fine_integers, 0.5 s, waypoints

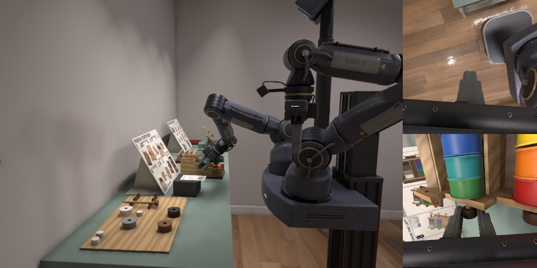R 468 -417 72, 70 -7 -71, -70 7 -71, 22. L 152 363 322, 0 0 -100, -34 -94 0, 0. Base. Camera 326 1040 444, 9 -99 -13, -100 -9 0
46798,-41730,7188,-16781,18598,-7673,2230,15194,36322,32233,30919,-5483,-37,0,0,0,0

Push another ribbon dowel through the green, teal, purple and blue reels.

46780,-41911,7231,-16325,19106,-7771,0,15197,36297,32245,30911,-5482,-40,44,5,-5,-4
